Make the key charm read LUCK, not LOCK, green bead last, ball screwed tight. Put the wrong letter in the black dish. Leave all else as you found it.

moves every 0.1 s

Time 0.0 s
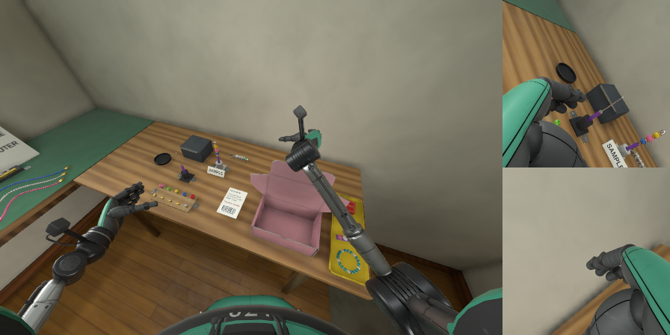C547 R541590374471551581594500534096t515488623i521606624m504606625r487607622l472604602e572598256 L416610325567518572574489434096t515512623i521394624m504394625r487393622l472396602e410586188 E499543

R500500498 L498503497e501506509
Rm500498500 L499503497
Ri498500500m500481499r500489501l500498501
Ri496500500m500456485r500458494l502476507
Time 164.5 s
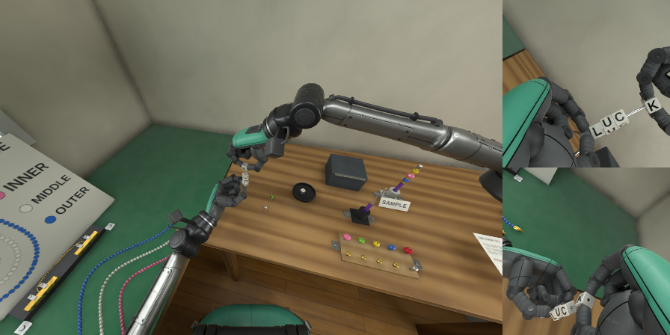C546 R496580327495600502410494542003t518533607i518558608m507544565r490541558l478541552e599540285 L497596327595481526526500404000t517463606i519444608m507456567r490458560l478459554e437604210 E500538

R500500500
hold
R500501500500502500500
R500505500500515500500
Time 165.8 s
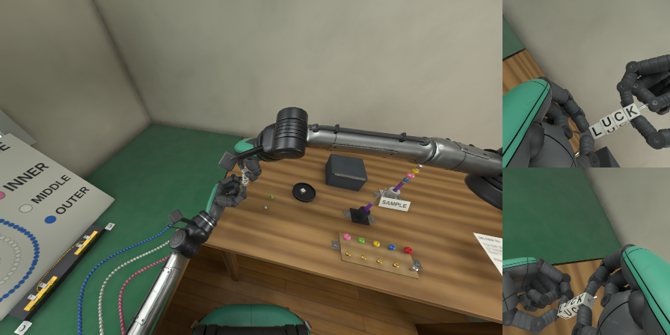C546 R497585327496600503446495584003t517533607i518558608m507544564r490542557l478541552e596541287 L497596327595481526526500404000t517463606i519444608m507456567r490458560l478459554e437604210 E500538

Rt500501499i501497498
Rt499500500i500499500
Rt500499500i500501500
Rt500498500i500502500
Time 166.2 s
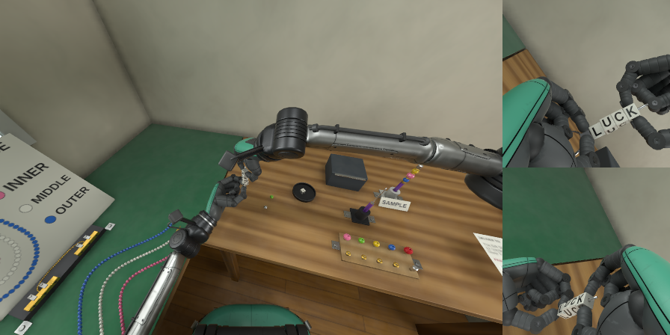C546 R497585327496600503446495584004t517532607i518559608m507544564r490542557l478541552e596541287 L497596327595481526526500404000t517463606i519444608m507456567r490458560l478459554e437604210 E500538

Rt501497501i500502500
Rt500496501i499503499
Rt500494500i499508500m500499504r500498502l500499502
Rt500496499i499507500m500500506r500499504
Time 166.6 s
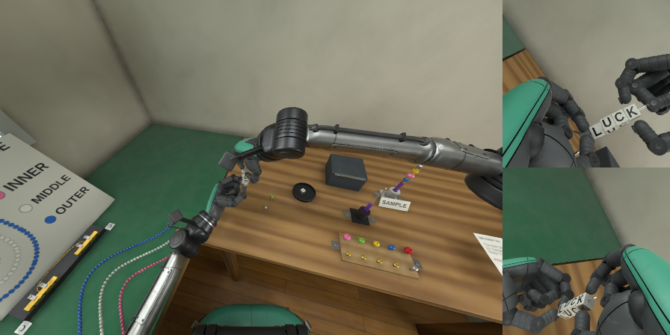C546 R497585327496600503446495584013t517527607i517565608m507544567r490541558l478541553e596541287 L497596327595481526526500404000t517463606i519444608m507456567r490458560l478459554e437604210 E500538

Rm500500506l501498503
Rm500500505r500500502l501498503
R505498503t500501500m500500504r500500502l501499503
R514495508r500500502l500499502
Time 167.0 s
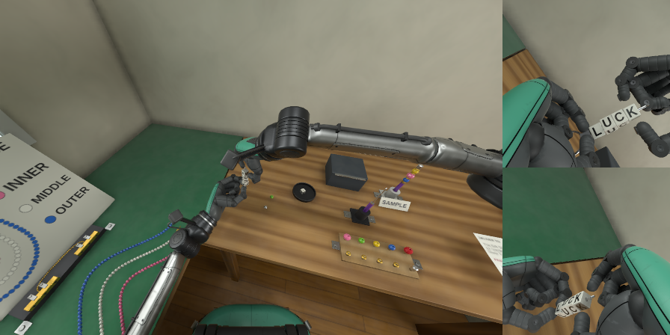C546 R498585328496600503446495584015t517526607i517568608m507544573r490541562l479539557e596541287 L497596327595481526526500404000t517463606i519444608m507456567r490458560l478459554e437604210 E500538

R522501513500501500500r500500502l500500502
R527516514500504500500r500500502l500500502
R527532513499507499500r500500502
R524543510499510499500r500500502
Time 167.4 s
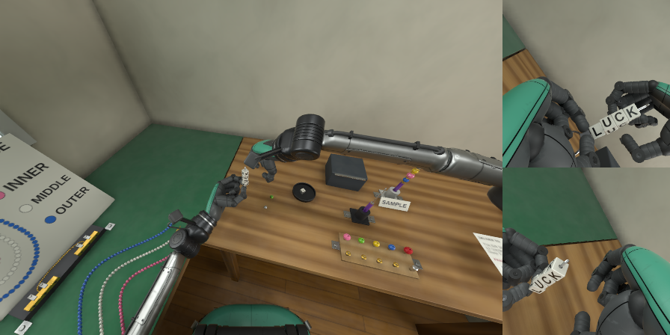C546 R509594334497600502452497588014t517527607i517568608m507544574r490541565l479539559e602543282 L497596327595481526526500404000t517463606i519444608m507456567r490458560l478459554e437604210 E500538

R521548508499512499500e504516493
R520549507499513499500e502516494
R518548507499512499500e499518495
R515547505499511499500e497519496
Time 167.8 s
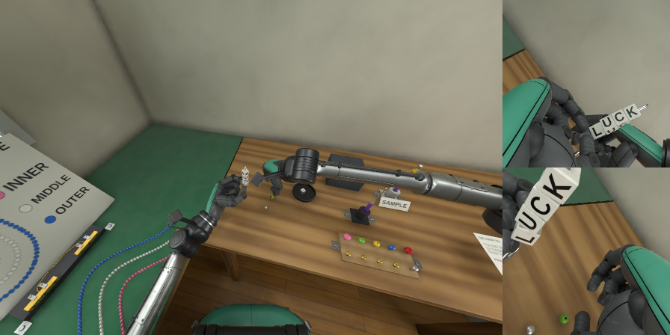C546 R517614337499600501469499595014t517527607i517568608m507544574r490541565l479539559e603551279 L497596327595481526526500404000t517463606i519444608m507456567r490458560l478459554e437604210 E500538

R510541503499508499500
R505533502
R502521501
R500509499
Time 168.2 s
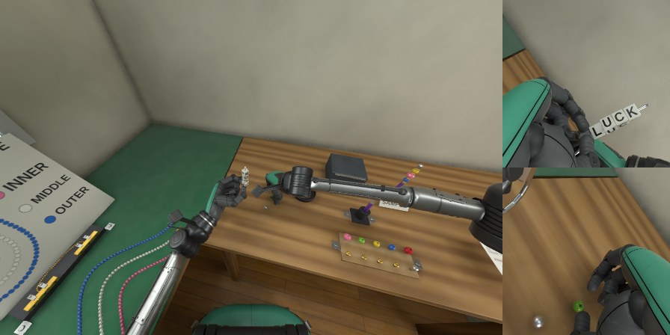C546 R519626337500600500474500596014t517527607i517568608m507544574r490541565l479539559e601557278 L497596327595481526526500404000t517463606i519444608m507456567r490458560l478459554e437604210 E500538

hold
hold
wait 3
R500499501
hold
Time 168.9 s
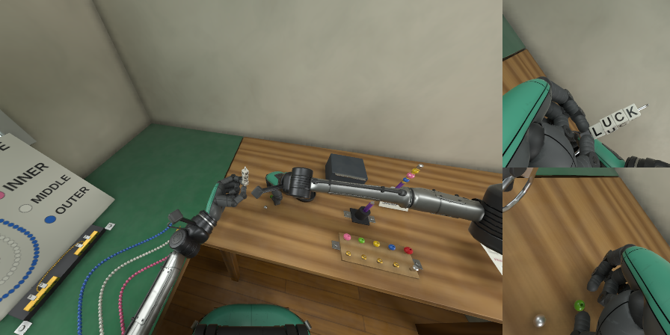C546 R519626337500600500473500596014t517527607i517568608m507544574r490541565l479539559e601557278 L497596327595481526526500404000t517463606i519444608m507456567r490458560l478459554e437604210 E500538

hold
hold
R501508500t501505500i501494500
R501515501
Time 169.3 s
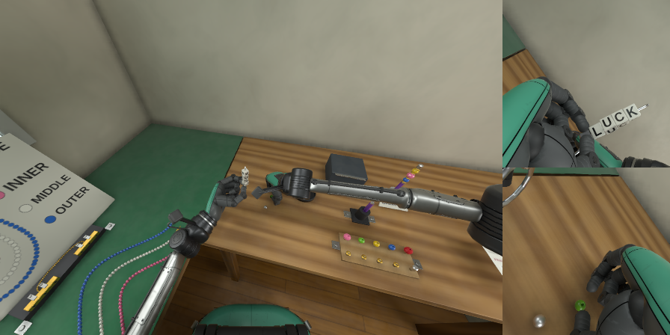C546 R519629337500600500473500596010t518529607i518565608m507544574r490541565l479539559e601557278 L497596327595481526526500404000t517463606i519444608m507456567r490458560l478459554e437604210 E500538

R500512500t500504500i501494500
R500504500i501494500 Lt501497498i500502499
Ri501494500
Rt500502500i500494500
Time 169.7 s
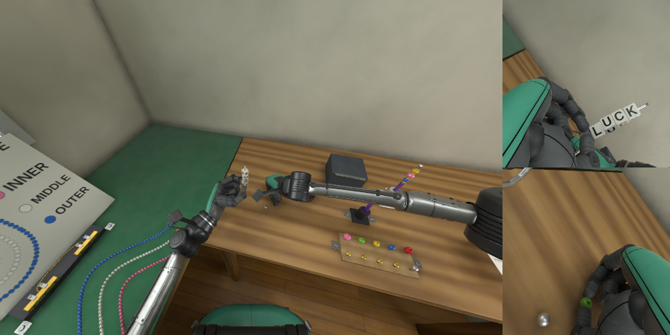C546 R519631337500600500473500596004t517532607i519557608m507544574r490541565l479539559e601559278 L497596327595481526526500404000t518463606i519444608m507456567r490458560l478459554e437604210 E500538

Rt500503500i500494500
Rt500500499i500499499
Rt501502498i501497497m500500498r500500499l500501499
Rt501503498m500500497r500500497l501500497
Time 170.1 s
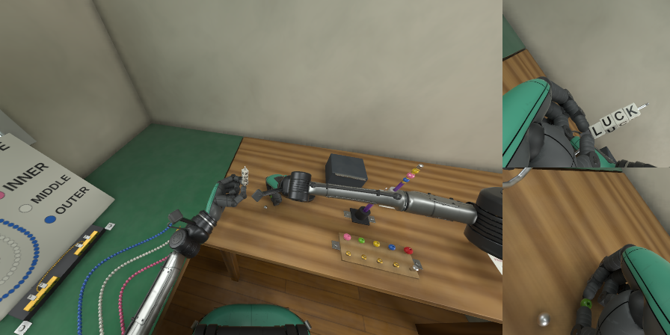C546 R519631337500600500473500596002t518533606i519556608m507544573r490541565l479539559e601559278 L497596327595481526526500404000t518463606i519444608m507456567r490458560l478459554e437604210 E500538

Rt501505498i501496498m500500497l501500497
Rt500504498m500500497r500500497l501500497
Rm500500497r500500497l500500498
Ri500495498m500500497l500500498
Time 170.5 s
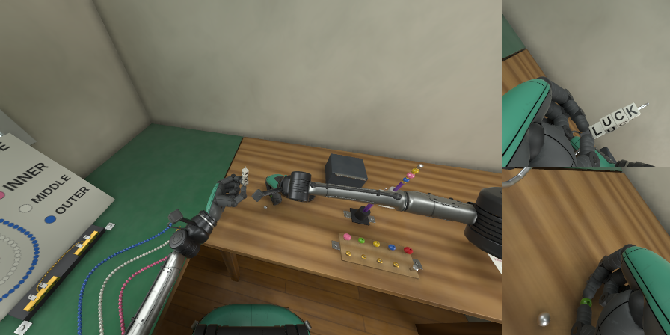C546 R519631337500600500473500596001t518534606i519556608m507544569r490541561l479539555e601559278 L497596327595481526526500404000t518463606i519444608m507456567r490458560l478459554e437604210 E500538

R500496500t499502499m500500497r500500497l500501498
R500492500
R500485500m500500497r499501498l500501499
R500478500500499500500e504488502
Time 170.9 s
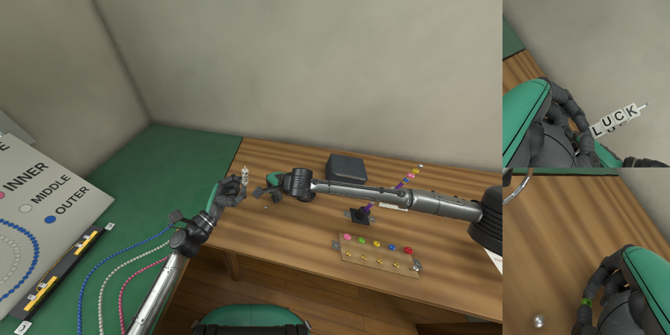C546 R519626337500600500473500596001t518534606i518556608m507544565r490541558l479540553e601558278 L497596327595481526526500404000t518463606i519444608m507456567r490458560l478459554e437604210 E500538

R497467498500494500500e506482502
R494457496500488500500i501495497r500501499l500501499e508478501
R488449493500481500500e508475501
R484446491499475500500e506474502
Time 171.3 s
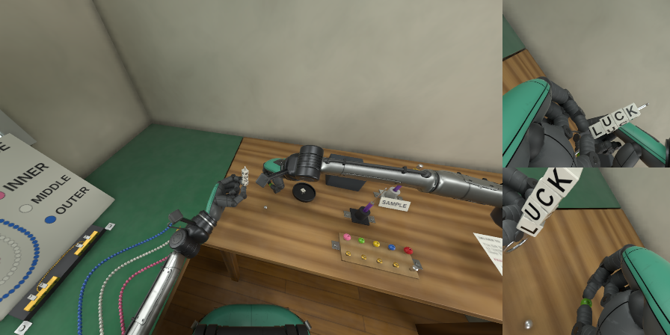C546 R516608335500600501454499589001t517534606i519556608m507544564r490542557l478541552e604549279 L497596327595481526526500404000t518463606i519444608m507456567r490458560l478459554e437604210 E500538

R481444490499471501500e504474503
R481444490500470501500e501475504
R480443489500470501500
R479445489500472501500
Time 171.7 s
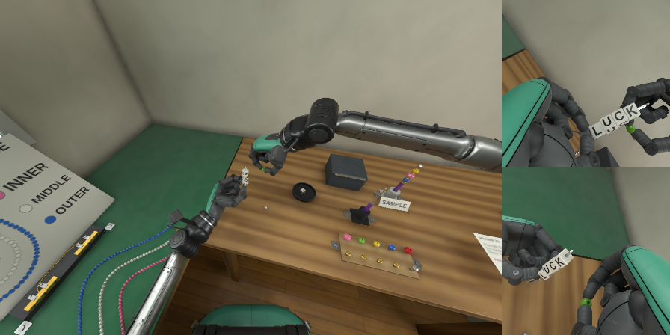C546 R508584331499600500422499562001t517534606i519556608m507544564r490542557l478541552e605539280 L497596327595481526526500404000t518463606i519444608m507456567r490458560l478459554e437604210 E500538

R474454488499476501500
R471467489499481501500
R475489491499488501500
R484506495
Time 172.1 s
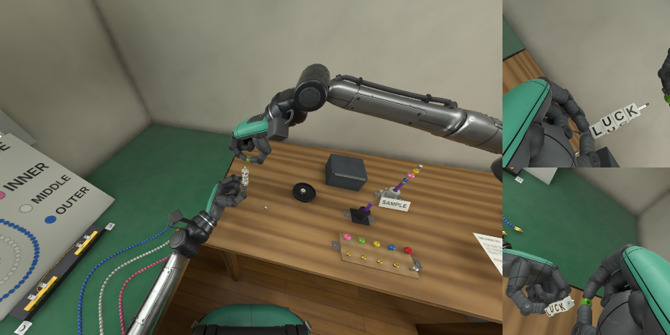C546 R497574327498600499409498542001t517534606i519556608m507544564r490542557l478541552e599535286 L497596327595481526526500404000t518463606i519444608m507456567r490458560l478459554e437604210 E500538

R493510498500499500500
hold
hold
hold
R499503500499500501500
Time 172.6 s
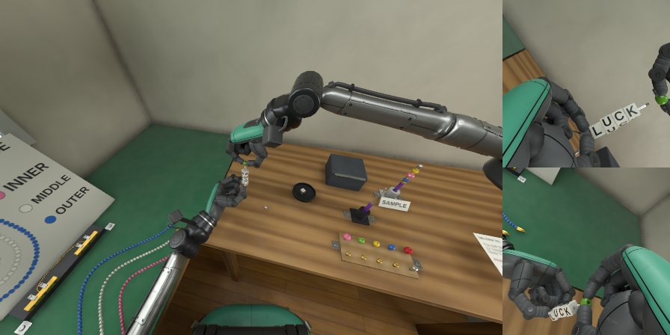C546 R496576327498600499409498542001t517534606i519556608m507544564r490542557l478541552e598536287 L497596327595481526526500404000t518463606i519444608m507456567r490458560l478459554e437604210 E500538

R499505501498500501500
R499505501
R499504501
R500504500e500498500
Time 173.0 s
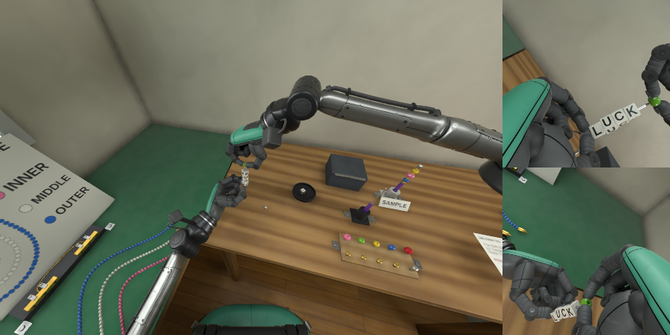C546 R496578327497600498409498542001t517534606i519556608m507544564r490542557l478541552e597537287 L497596327595481526526500404000t518463606i519444608m507456567r490458560l478459554e437604210 E500538

R500504499
hold
R500502500
hold
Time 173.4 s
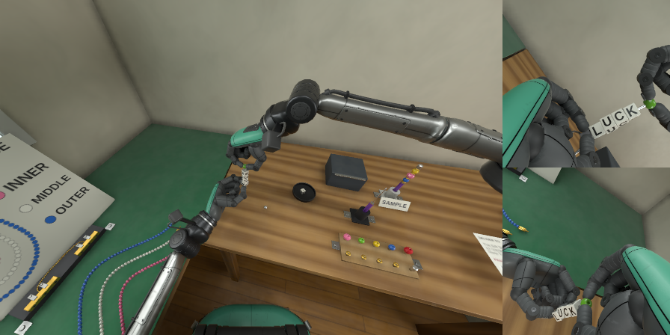C546 R496580327497600498409498542001t517534606i519556608m507544564r490542557l478541552e597537287 L497596327595481526526500404000t518463606i519444608m507456567r490458560l478459554e437604210 E500538

R500500500
hold
R500501500
R500504500
R500506500
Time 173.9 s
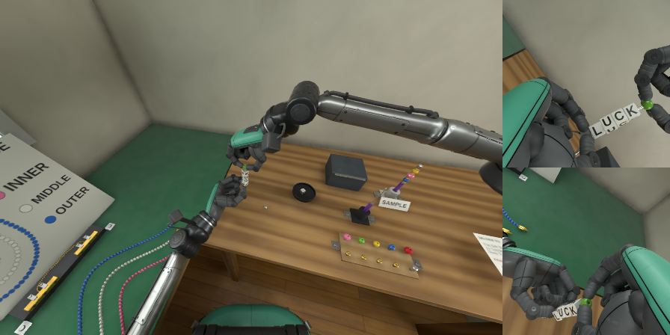C546 R496581327497600498409498542001t517534606i519556608m507544564r490542557l478541552e597537287 L497596327595481526526500404000t518463606i519444608m507456567r490458560l478459554e437604210 E500538

R500505500
hold
hold
hold
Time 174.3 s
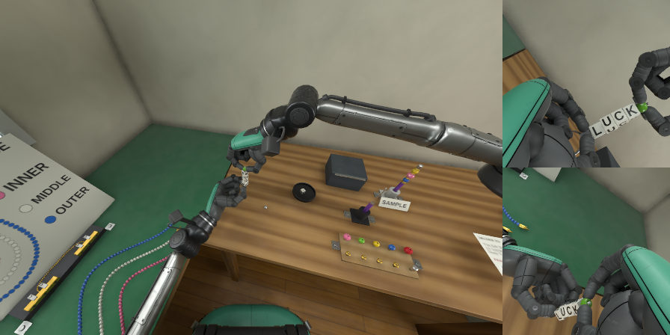C546 R496582327497600498409498542001t517534606i519556608m507544564r490542557l478541552e597538287 L497596327595481526526500404000t518463606i519444608m507456567r490458560l478459554e437604210 E500538

Rt500501499i501497498
Rt500499500i500499500
Ri500501500
Rt500498500i500502500
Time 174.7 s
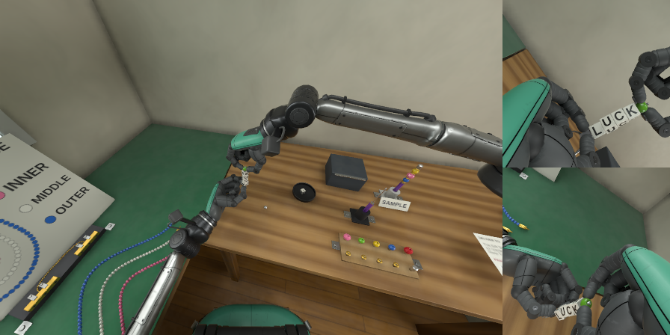C546 R496582327497600498409498542003t517533607i518557609m507544564r490542557l478541552e597538287 L497596327595481526526500404000t518463606i519444608m507456567r490458560l478459554e437604210 E500538

Rt500498500i500503499
Rt500497500i499503500
Rt500492501i499510500m500499504r500499502l500499502
Rt500494501m500500506r500499504
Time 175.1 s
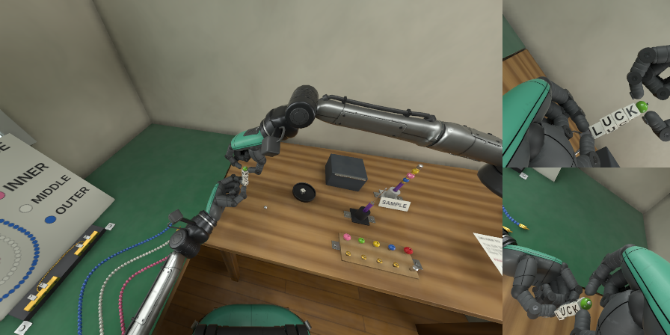C546 R496582327497600498409498542012t517527607i518564608m507543567r490541559l478541553e597538287 L497596327595481526526500404000t518463606i519444608m507456567r490458560l478459554e437604210 E500538

Rt500498500m500500506l501497503
Rt500501499m499500505l501498503
R502498505m499500504r500500502l501499503
R507495515r500500502
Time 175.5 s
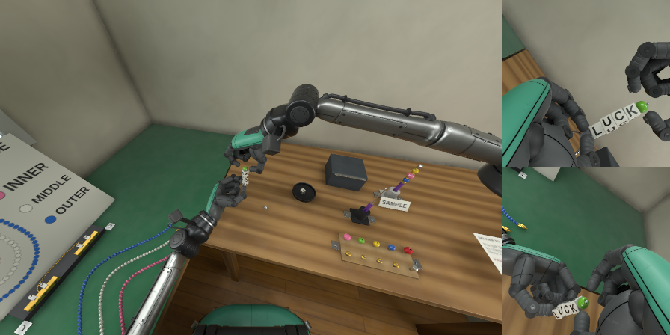C546 R496582329497600498409498542014t517526606i518568608m506543573r490541562l479539557e597538287 L497596327595481526526500404000t518463606i519444608m507456567r490458560l478459554e437604210 E500538

R513504517500504500500r500500502l500500502
R518522511500511500500i500499499r500500502
R521539501500521499500r500500502l500500502
R520547494500529498500
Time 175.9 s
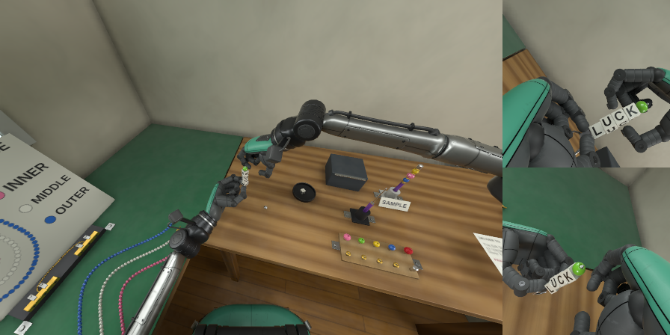C546 R504592332498600498420499560014t517526606i518567607m506544574r490541565l479538559e601541284 L497596327595481526526500404000t518463606i519444608m507456567r490458560l478459554e437604210 E500538

R518551489500534498500r500499501
R517552487501537498500r500499501
R515550489501535499500e498525495
R512548491501530499500e494525497
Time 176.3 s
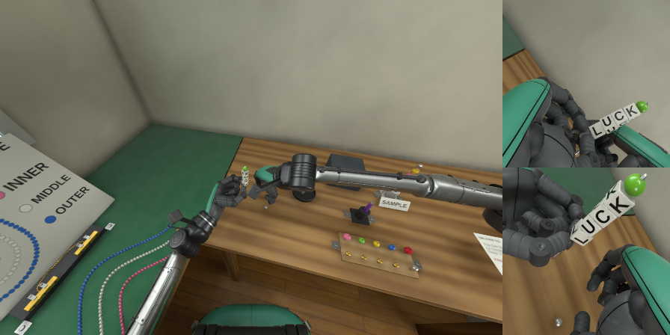C546 R511613328499600499459500591014t517526606i518567607m506544574r490540566l479539559e603550280 L497596327595481526526500404000t518463606i519444608m507456567r490458560l478459554e437604210 E500538

R508543494501521499500e491524499
R504535496501512499500e492519499
R501523498
R500509500
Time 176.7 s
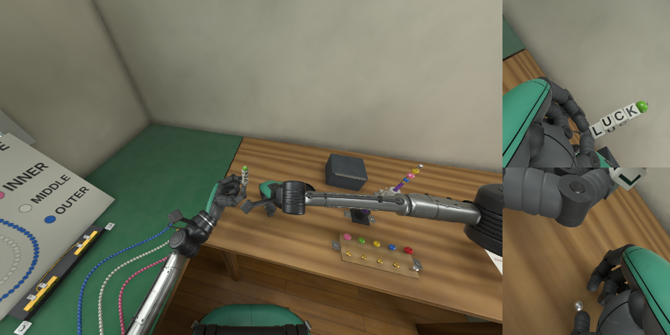C546 R513626326499600500474500596014t517526606i518567607m506544574r490540566l479539559e600558279 L497596327595481526526500404000t518463606i519444608m507456567r490458560l478459554e437604210 E500538

hold
hold
R500508501
R500515501
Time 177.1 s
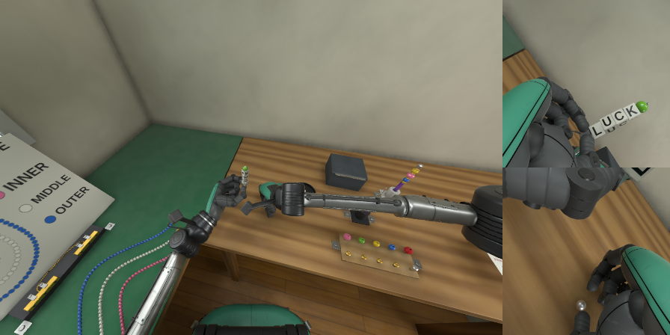C546 R513629326500600500473500596014t517526606i518567607m506544574r490540566l479539559e600559279 L497596327595481526526500404000t518463606i519444608m507456567r490458560l478459554e437604210 E500538

R500512501
hold
hold
hold
Rt500505500i500495500
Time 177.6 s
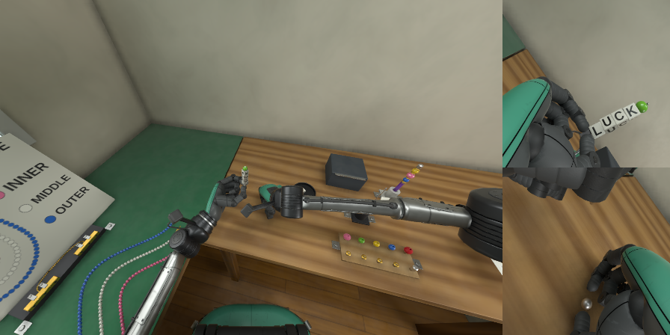C546 R513631327500600500473500596014t517527606i518567607m506544574r490540566l479539559e599560279 L497596327595481526526500404000t518463606i519444608m507456567r490458560l478459554e437604210 E500538

hold
Ri500495500
Rt500502500i500495500 Lt500498499i501503498
Ri501495500
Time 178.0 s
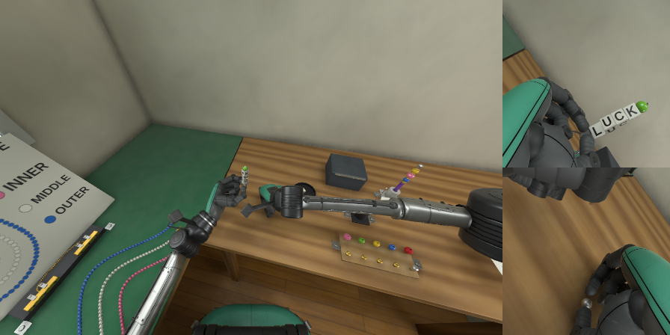C546 R513631327500600500473500596005t517532606i518561608m506544574r490540566l479539559e599560279 L497596327595481526526500404000t518463606i519445608m507456567r490458560l478459554e437604210 E500538

Rt500502500i501495500
Rt500503500i501495500
Rt500503500i500495500
Ri500497500
Rt500501499i500498499
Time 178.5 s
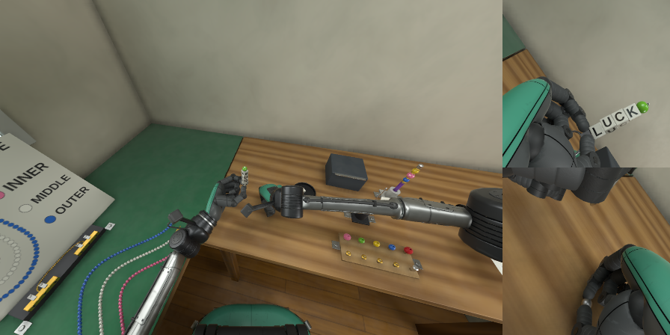C546 R513630327500600500473500596001t517534607i518556609m506544574r490540566l479539559e599560279 L497596327595481526526500404000t518463606i519445608m507456567r490458560l478459554e437604210 E500538

Rt501502498i501497497m500500497r500500497l501501498
hold
R500498500t501504498i501495498m500500497r500500497l501500497
R500494500i500496499m500500497r500500497l500500498
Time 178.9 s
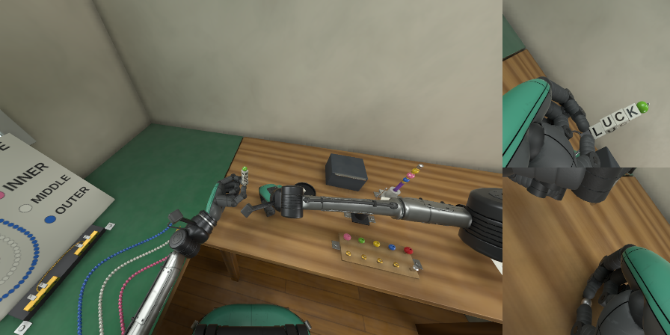C546 R513630327500600500473500596001t518534606i519556608m506544571r490540563l479539557e599560279 L497596327595481526526500404000t518463606i519445608m507456567r490458560l478459554e437604210 E500538

R500489500t499502500i500497499m500500497r500500497l500500498
R500483499r500501498l500501498
R499474499500497500500
R498463500500492500500e508479502
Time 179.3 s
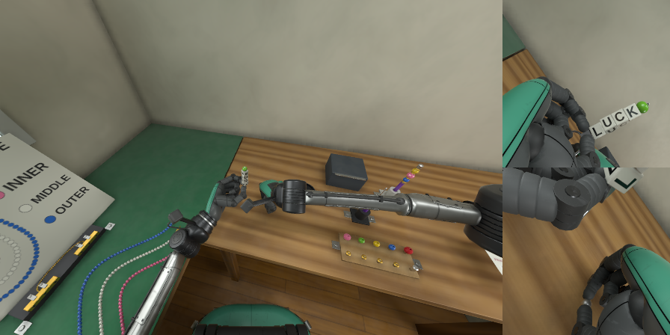C546 R513623326500600500472500596001t517534607i518556608m506544568r490541560l479540555e601557279 L497596327595481526526500404000t518463606i519445608m507456567r490458560l478459554e437604210 E500538

R496453501500485500500
R494446501499478500500
R492443501499473501500
R492441502499470501500t501503498i501496498
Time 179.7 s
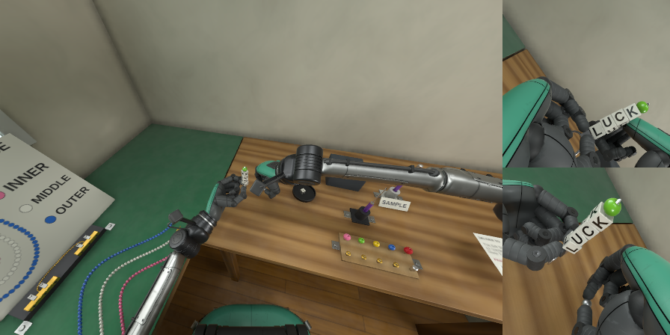C546 R510602327499600499446500584001t517534607i519556608m506544568r490541560l479540554e605546279 L497596327595481526526500404000t518463606i519445608m507456567r490458560l478459554e437604210 E500538

R491441503499469501500t501504498e502470503
R488442504498470501500i501495497m500500499r500501499
R481448503498474502500m500501498l500501499
R472460499499478502500r499501498l500501498
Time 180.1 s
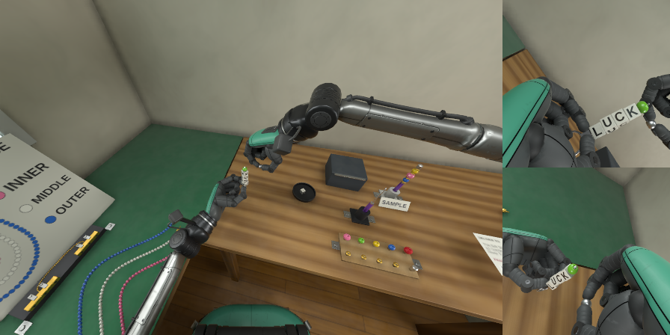C546 R505579328498600497416500555001t518534606i519556608m506544567r490541560l479540554e603535282 L497596327595481526526500404000t518463606i519445608m507456567r490458560l478459554e437604210 E500538

R472479497499485501500m500501498
R479500496499492500500t500503499i501496498
R489510497m500499501r500500501l500499501
hold
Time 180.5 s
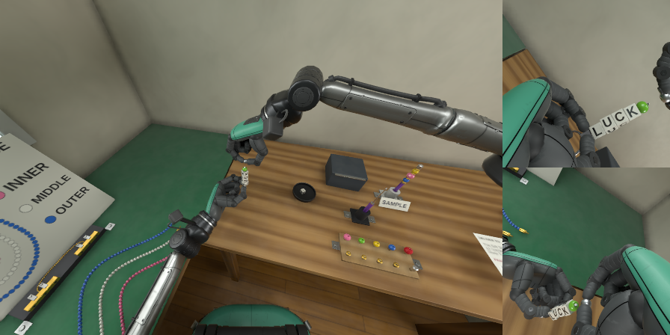C546 R496576327498600496409500542001t518534607i519556608m506545565r490542558l478541553e597535287 L497596327595481526526500404000t518463606i519445608m507456567r490458560l478459554e437604210 E500538

Rm500499502
R500500500r500500501l501500501
hold
hold
R499502499502500500500
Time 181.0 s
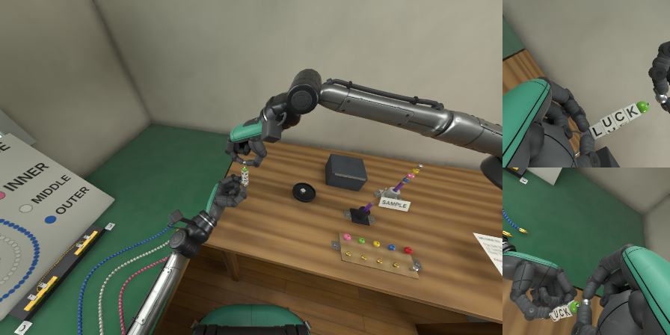C546 R496576327498600496409500542001t518534607i519556608m506544567r490542560l479540554e597536287 L497596327595481526526500404000t518463606i519445608m507456567r490458560l478459554e437604210 E500538

R499503498503500500500
R499504499
R499504500501500499500
R500505500
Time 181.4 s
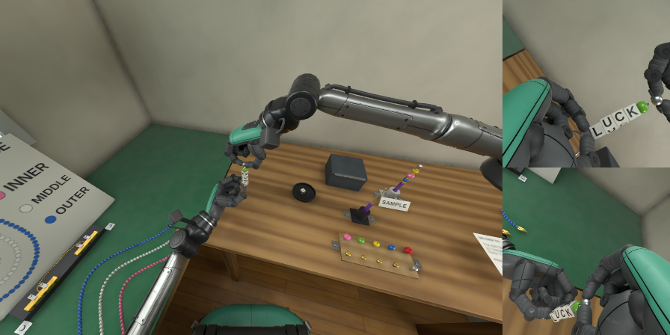C546 R496578327499600499409499542001t518534607i519556608m506544567r490542560l479540554e597536287 L497596327595481526526500404000t518463606i519445608m507456567r490458560l478459554e437604210 E500538

R500505499
R500504499
hold
R500500500
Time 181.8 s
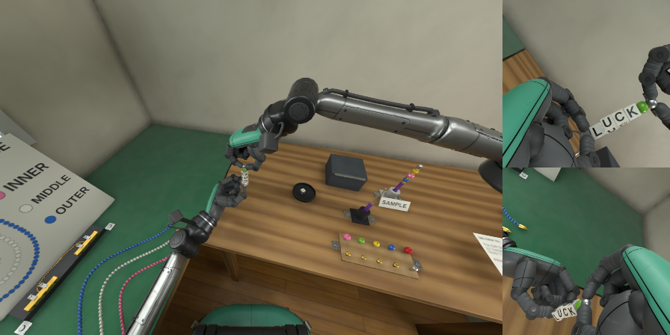C546 R496579327499600499409499542001t518534607i519556608m506544567r490542560l479540554e597537287 L497596327595481526526500404000t518463606i519445608m507456567r490458560l478459554e437604210 E500538

hold
R500500500500502500500e501496500
R500500500500511500500
R501500500500522500500
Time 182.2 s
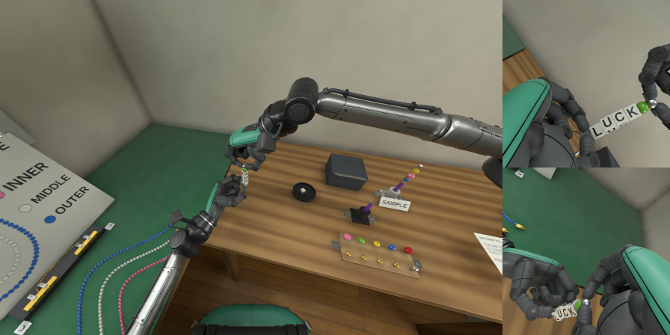C546 R496579326499600499412499548001t518534606i519556608m506544567r490542560l479540554e597535287 L497596327595481526526500404000t518463606i519445608m507456567r490458560l478459554e437604210 E500538

R501500500500537500500e495505503
R500500500500548500500
R500500500499555500500
R500499500499558500500e462494520 Lt501496498i500503499r500500499
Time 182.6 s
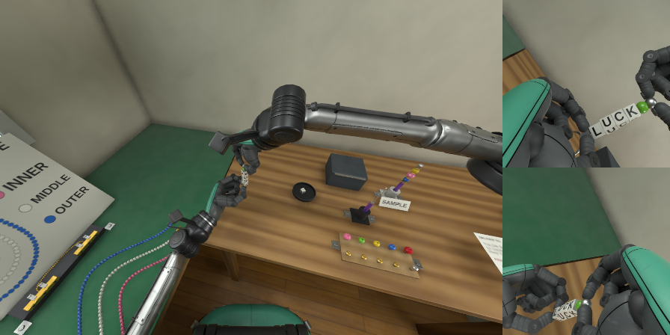C546 R496579327498600499458501591001t517534606i519556608m506544567r490542560l479540554e592536290 L497596327595481526526500404000t517463606i519445608m507456567r490458560l478459554e436604210 E500538

R500500500500559500500e455490521 Lt501497498i500502499
R500500500500557499500t500504499i500495497m500501499r500500499l500500499
R500500499500547499500m500501498r500500498e456489514 Lt501497499
R500500499499534498500r500501498l500501498e468482508
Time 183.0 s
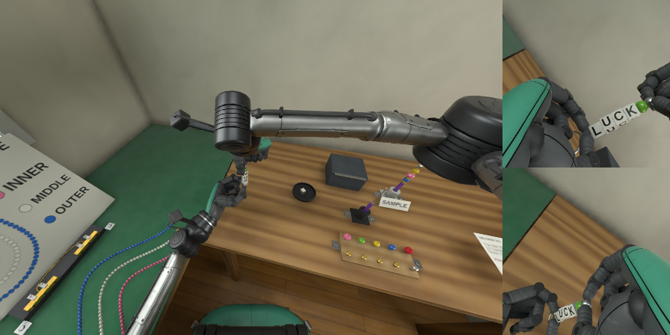C546 R496579327497600500534501594001t517534607i519556608m506544566r490542559l478540554e574533297 L497596327595481526526500404000t518463605i519444608m507456567r490458559l478459554e437604210 E500538

R500498500500519498500e481481504
R500497499500507499500t501503499
R500498499t501502499i501496497l501500500e499493500
Rm500500501r500499501l501499501
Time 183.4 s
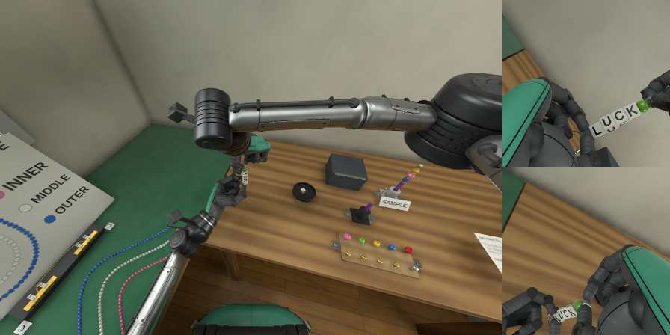C546 R496578327498600500550500587001t518534607i519556608m506545565r490543558l478541552e569527298 L497596327595481526526500404000t518463606i519444608m507456567r490458559l478459554e437604210 E500538

Rt500503499i501496498m500499502r500499502l500499502
hold
R500499500l500500501
Rt500500503i500499502m500500504
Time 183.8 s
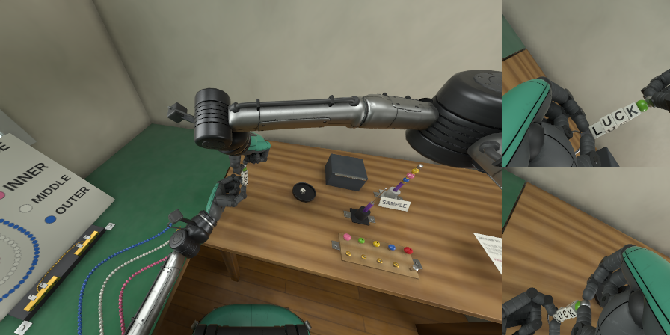C546 R496579327498600500550501587001t518533607i519555608m506543567r490542560l478540554e569527298 L497596327595481526526500404000t518463606i519444608m507456567r490458559l478459554e437604210 E500538

Rt500490512i498516514m499501521r500500501
Rt499472517i499535518m499517545r500500502l501500501
Rt499460512i503545511m498550551r500499505l500500502
Rt500469505i505529502m501560535l500500503
